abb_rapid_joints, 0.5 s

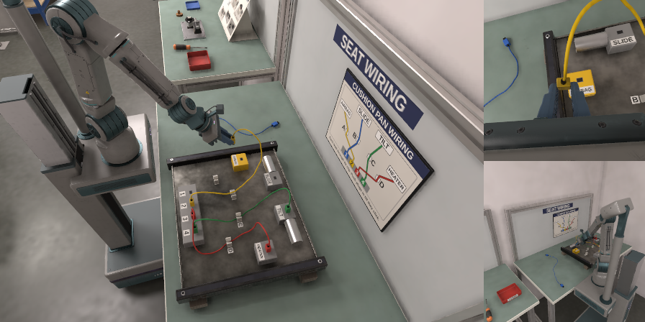R joints 52 5 21 137 79 18 -95, 473 -166 178, 64 0 -77, -12 -99 -10, 18. Torso joints 522. Base. Camera 324 -874 918, 17 62 -77, 96 -27 0
MoveAbsJ [51.8,4.9,21.0,136.5,79.2,18.1,-95.1], vmax, fine, tool0;
g_MoveTo 17.9;
Set_torso [522.1];
Set_base [0.0,0.0,0.0];

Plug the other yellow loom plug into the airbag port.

MoveAbsJ [50.4,15.0,19.6,134.3,106.9,14.5,-132.5], vmax, fine, tool0;
g_MoveTo 0.3;
Set_base [0.0,-0.1,0.0];
